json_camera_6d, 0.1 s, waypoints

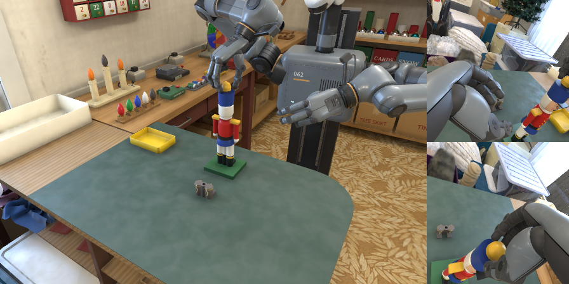R 40 -164 884, 2 86 51, -94 20 -29, 32, tips 17 23 123, 26 72 125, 6 71 125, -13 42 58. L 202 -81 830, -65 19 74, 64 -40 66, 36, tips 17 -20 123, 26 -73 125, 6 -73 124, -13 -41 66. Camera 604, -1 -86 -51
{"right": {"position": [0.040, -0.164, 0.884], "rotation": [0.353, 0.470, -0.809, -0.935, 0.199, -0.292], "gripper": 0.032, "thumb": [0.017, 0.023, 0.123], "index": [0.026, 0.072, 0.125], "middle": [0.006, 0.071, 0.125], "ring": [-0.013, 0.042, 0.058]}, "left": {"position": [0.202, -0.081, 0.830], "rotation": [-0.417, -0.899, -0.136, 0.636, -0.395, 0.663], "gripper": 0.036, "thumb": [0.017, -0.020, 0.123], "index": [0.026, -0.073, 0.125], "middle": [0.006, -0.073, 0.124], "ring": [-0.013, -0.041, 0.066]}}

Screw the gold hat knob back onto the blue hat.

{"right": {"position": [0.039, -0.164, 0.885], "rotation": [0.948, 0.139, -0.287, -0.317, 0.496, -0.808], "gripper": 0.034, "thumb": [0.017, 0.022, 0.123], "index": [0.025, 0.072, 0.125], "middle": [0.006, 0.071, 0.125], "ring": [-0.013, 0.040, 0.066]}, "left": {"position": [0.201, -0.081, 0.830], "rotation": [-0.412, -0.900, -0.144, 0.633, -0.396, 0.665], "gripper": 0.036, "thumb": [0.017, -0.020, 0.124], "index": [0.026, -0.073, 0.125], "middle": [0.006, -0.073, 0.124], "ring": [-0.013, -0.041, 0.066]}}
